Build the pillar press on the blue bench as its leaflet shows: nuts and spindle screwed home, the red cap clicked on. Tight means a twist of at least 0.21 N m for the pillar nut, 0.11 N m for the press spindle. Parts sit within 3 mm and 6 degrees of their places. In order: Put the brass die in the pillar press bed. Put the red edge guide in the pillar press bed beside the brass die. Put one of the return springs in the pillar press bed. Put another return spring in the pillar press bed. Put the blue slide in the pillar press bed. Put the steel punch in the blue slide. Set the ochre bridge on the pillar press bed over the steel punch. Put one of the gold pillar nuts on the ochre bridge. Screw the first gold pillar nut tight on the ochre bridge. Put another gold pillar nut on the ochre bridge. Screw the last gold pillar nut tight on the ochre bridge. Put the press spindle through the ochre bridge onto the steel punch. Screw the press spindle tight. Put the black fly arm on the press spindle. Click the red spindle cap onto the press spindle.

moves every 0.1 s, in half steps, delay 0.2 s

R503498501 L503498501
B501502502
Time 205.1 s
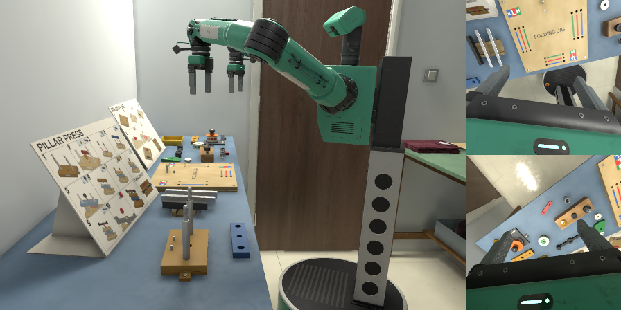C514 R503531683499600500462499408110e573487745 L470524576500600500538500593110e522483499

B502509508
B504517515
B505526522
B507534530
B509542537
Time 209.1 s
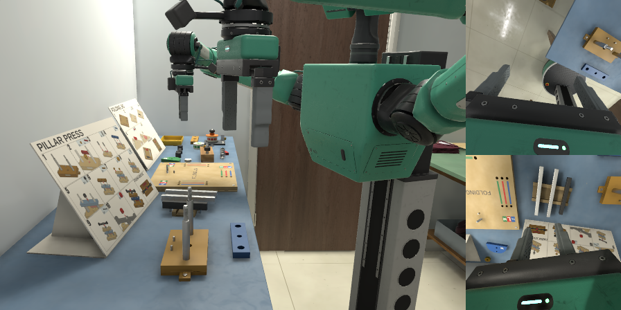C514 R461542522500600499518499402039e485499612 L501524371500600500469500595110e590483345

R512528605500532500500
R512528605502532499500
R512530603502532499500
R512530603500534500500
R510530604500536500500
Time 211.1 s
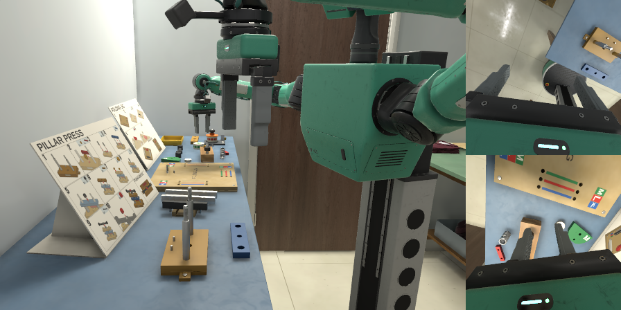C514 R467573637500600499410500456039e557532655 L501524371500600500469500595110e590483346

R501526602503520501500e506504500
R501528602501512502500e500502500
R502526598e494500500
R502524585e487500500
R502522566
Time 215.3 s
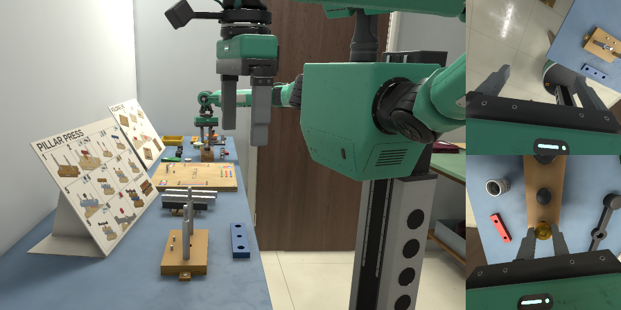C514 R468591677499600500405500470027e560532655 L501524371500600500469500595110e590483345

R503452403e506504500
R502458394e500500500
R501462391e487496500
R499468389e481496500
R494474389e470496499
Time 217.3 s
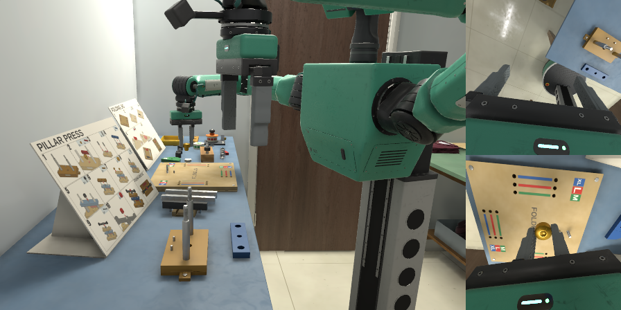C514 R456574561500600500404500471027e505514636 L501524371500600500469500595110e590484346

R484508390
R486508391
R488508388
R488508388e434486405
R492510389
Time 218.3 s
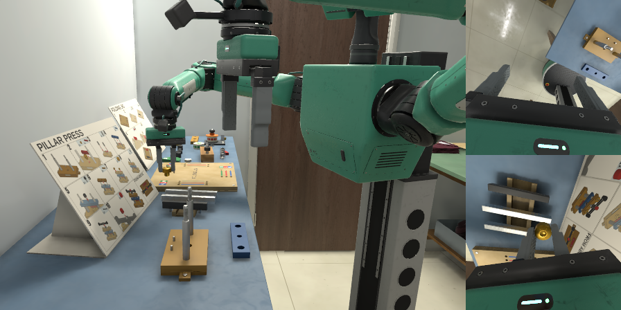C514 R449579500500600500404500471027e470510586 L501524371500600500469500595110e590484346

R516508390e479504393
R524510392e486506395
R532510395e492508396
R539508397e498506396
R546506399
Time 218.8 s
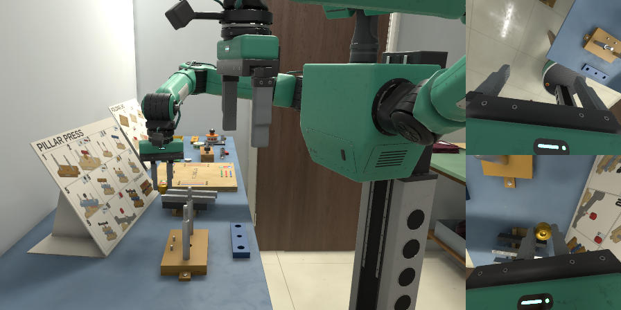C514 R452582472500600500404500472027e465511563 L501524371500600500469500595110e590483345

R554508405
R558510412
R557508427
R551508444
R537510465
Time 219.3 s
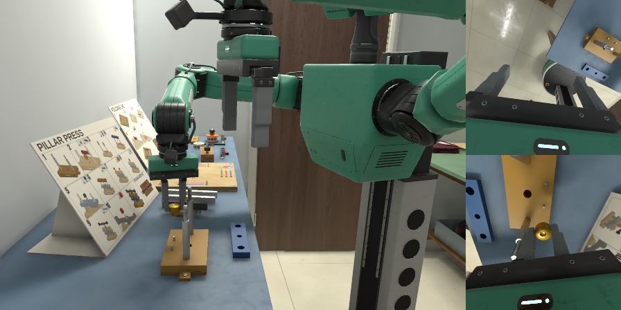C514 R465585444500600500404500472027e466513536 L501524370500600500469500595110e590483346

R522510483
R511504494
hold
hold
hold
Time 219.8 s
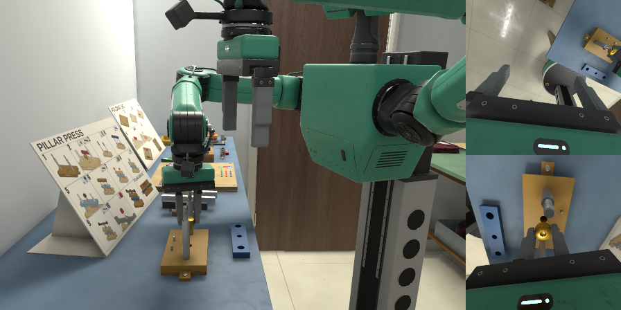C514 R474588435500600500404499472027e468515527 L501524371500600500469500595110e590483346

R501498504
hold
R500500506
R501500508
hold
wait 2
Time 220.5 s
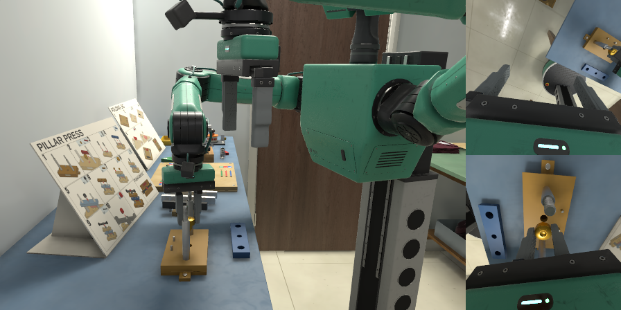C514 R474588436500600500404499472027e468515527 L501524371500600500469500595110e590483346

R501504502498500501500
R499512504
R499526504497500499500
R501538502
R501534502
R503522501
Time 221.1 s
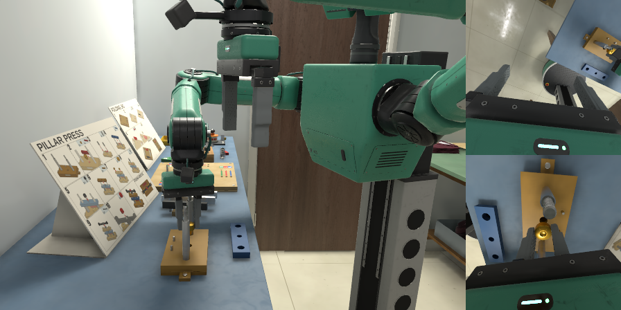C514 R473594436500600498404500472027e468518528 L501524371500600500469500595110e590483346

R503514501
R501510502
R499506504
R499504504
R501504504
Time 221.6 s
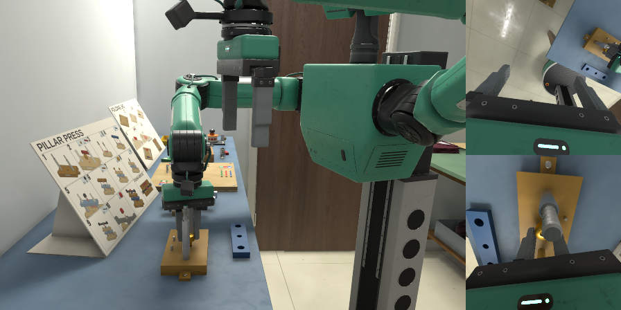C514 R473599436500600498404500472027e468521527 L501524371500600500469500595110e590483346

R503504501
R503504501
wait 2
R503498501
R503494501
R501490504
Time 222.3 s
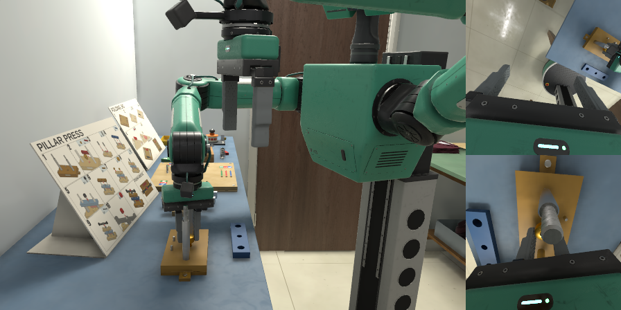C514 R473599436500600498404499472027e468521527 L501524371500600500469500595110e590483346

R502490506501500502500
hold
R503502503
R501506504
R501506504
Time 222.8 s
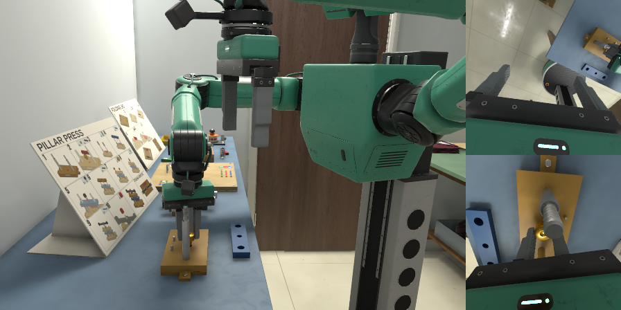C514 R473598436499600499404499472027e468521527 L501524371500600500469500595110e590483346

R501504502
R501502502
hold
R501500502
hold
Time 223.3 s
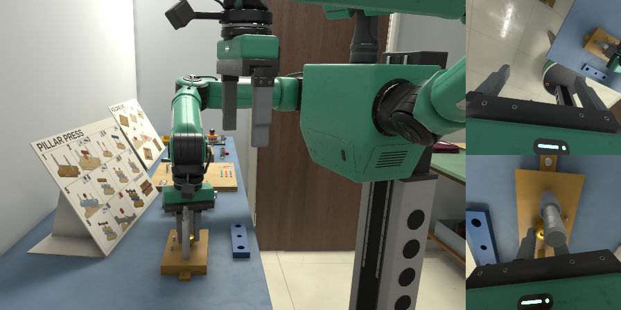C514 R473600436499600499404499472027e468522527 L501524371500600500469500595110e590483346

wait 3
R503496501
R502496499
R502496499500500500500
hold
hold
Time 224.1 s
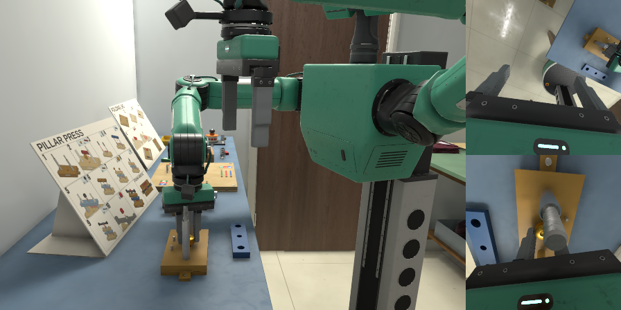C514 R473600436499600499404499472027e468522527 L501524371500600500469500595110e590483346

R502500499
R502504499
R502508499
R502508499
R502504499
R502502499498500501510
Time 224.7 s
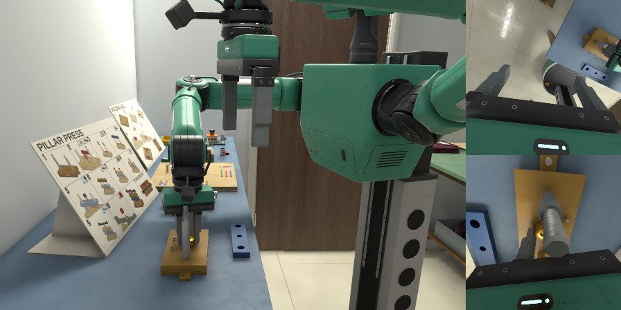C514 R473602436499600499404499472027e468523527 L501524371500600500469500595110e590483346

hold
hold
hold
hold
hold
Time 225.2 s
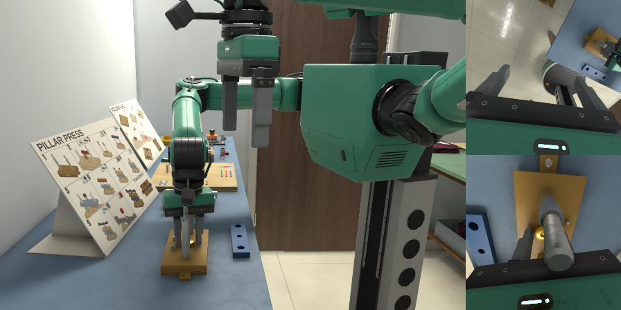C514 R473602436499600499404499472037e468523526 L501524370500600500469500595110e590483346

hold
R501488502
R501474504
R501456504
R501442504
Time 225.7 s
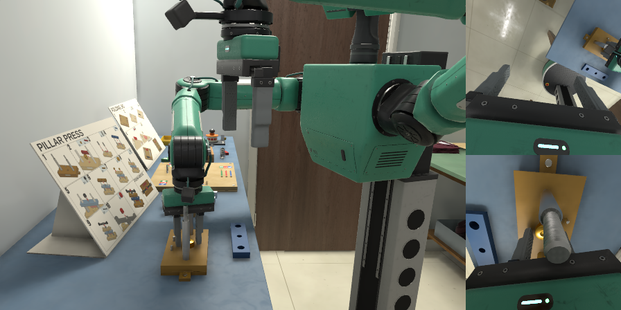C514 R473600436499600499404499472037e468522527 L501524370500600500469500595110e590483346

R502434506
R502428512
R503424529e498452526
R503420549502498499490
R502426573
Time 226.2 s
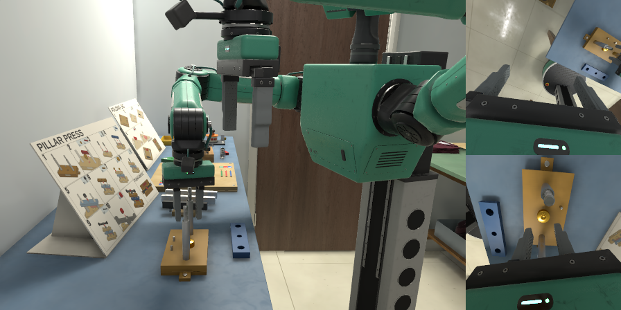C514 R474582439499600499404499472037e467511531 L501524370500600500469500595110e590483346

R504436591
R505448601
R505458608
R503466610500498500500
R503472610
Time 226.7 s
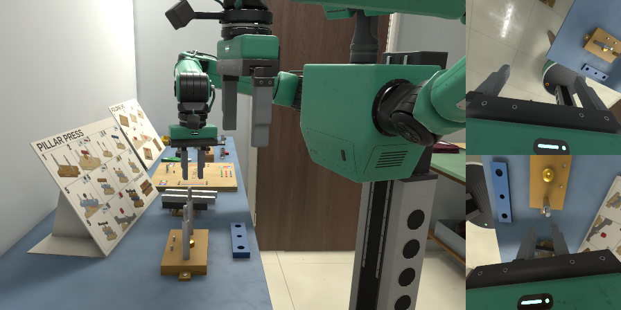C514 R474566462499600499404499471027e466501555 L501524371500600500469500595110e590483346

R504476612501498497500e515492608
R505480614e522494608
R505484614e528500609
R505486614e535508611
R503488615502498499500e543510608
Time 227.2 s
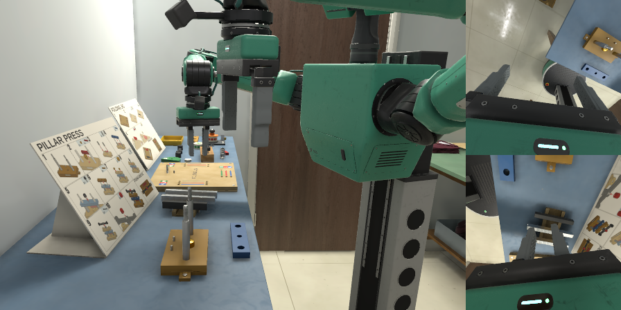C514 R475560492499600499405499469027e471499586 L501524371500600500469500595110e590483345

R503488615
R505490614
R503492616
R503494615502498499500
R503494615e578526593
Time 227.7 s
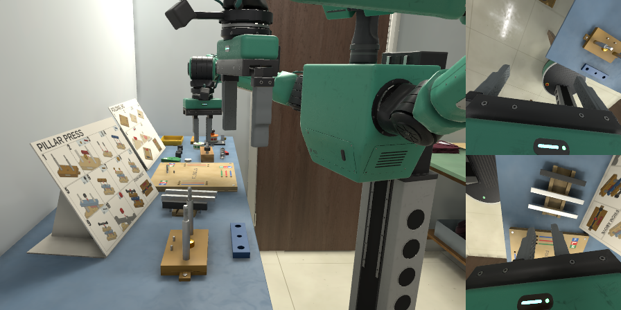C514 R475557523499600499405499469027e486504616 L501524371500600500469500595110e590484346

R503496615502498499500e585528589
R502498613e589534583
R502500613499498498500
R503500615
R505504614502498499500
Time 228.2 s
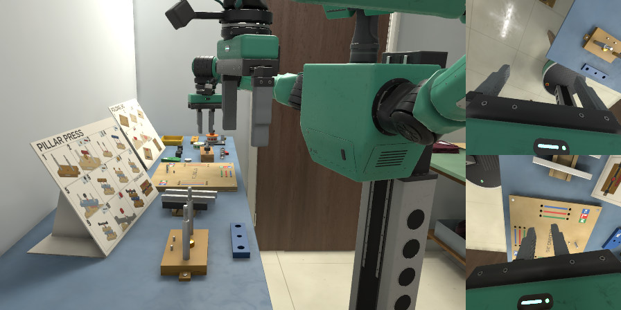C514 R476556553500600499406499467027e510513640 L501524371500600500469500595110e590483345

R504506612
R504510612
R506512611
R508516611502498499500e589540524
R508518611e583540518
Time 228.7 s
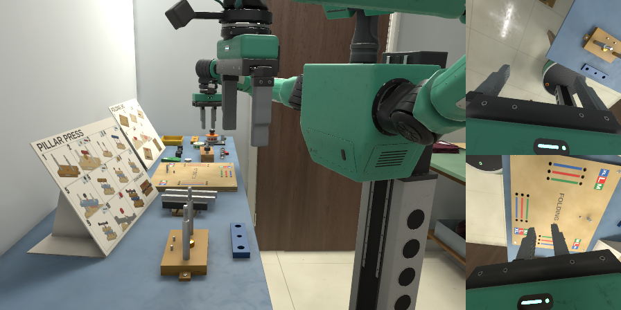C514 R477559584500600499406499466027e537524652 L501524371500600500469500595110e590483346

R509520608e577534511
R512524610502498499500
R514526609e578510507
R515528606e573492504
R515530606e566484502
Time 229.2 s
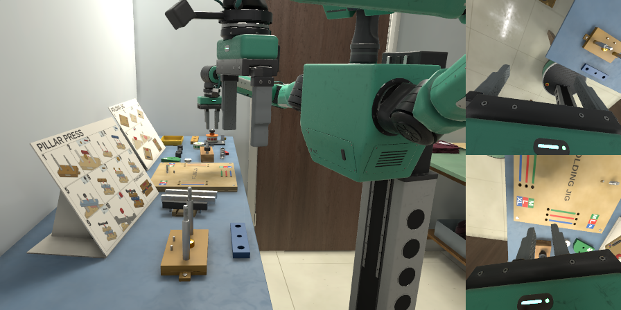C514 R479565614500600499407500464027e559532655 L501524371500600500469500595110e590483346

R515530606500498500500e554490500
R517530606e547500498
R516532604e539506496
R518536603e532506496
R518536603e524504497
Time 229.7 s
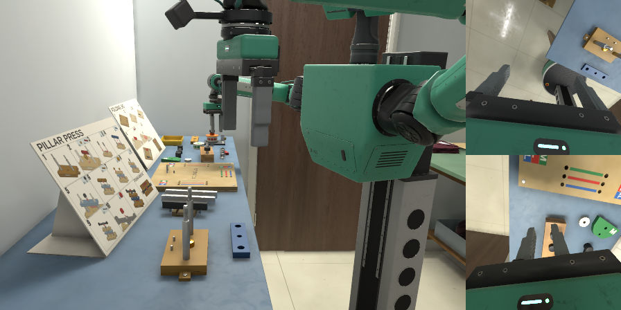C514 R483574643501600499407500463027e574531655 L501524371500600500469500595110e590483346

R518536603e522502497
R517536601503498501500e514502498
R519540601e504504499
R518540597e502500499
R516538583e494504500
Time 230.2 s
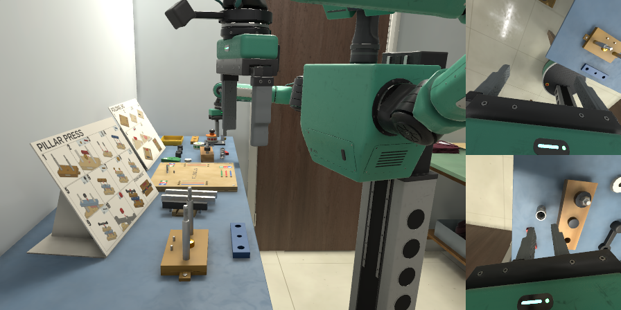C514 R488584671501600500407500462027e579532654 L501524371500600500469500595110e590483346

R512532565
R507522542501500502500
R507516523
R505506509
R503500501
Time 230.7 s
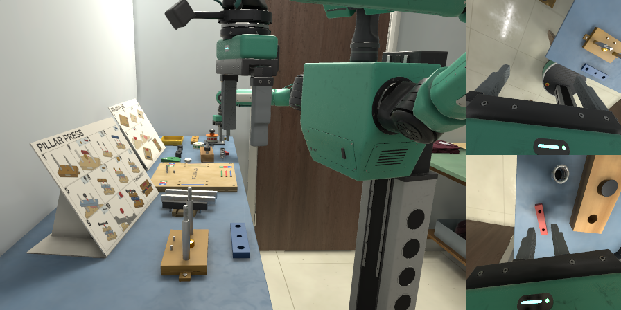C514 R491593687500600500407500462027e578533654 L501524371500600500469500595110e590483345

hold
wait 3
R501498496
hold
hold
hold
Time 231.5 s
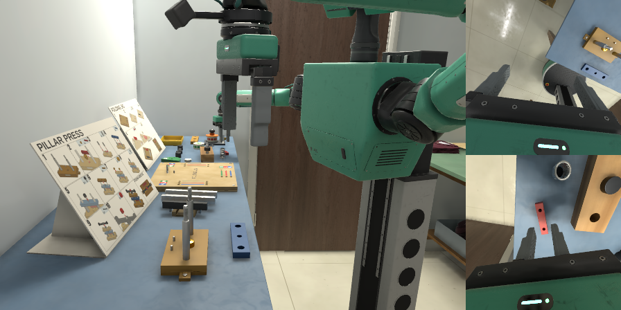C514 R491593687500600500407500462027e578533654 L501524371500600500469500595110e590483345

R504504501
R505516503
R505532503500502500500
R505544503e496512499
R503548501
R502544499
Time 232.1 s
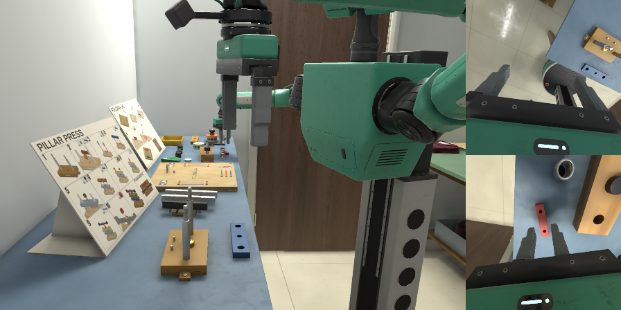C514 R491598687500600500407500463027e577534654 L501524371500600500469500595110e590483345

R502530499
R502518499
hold
R502500499
hold
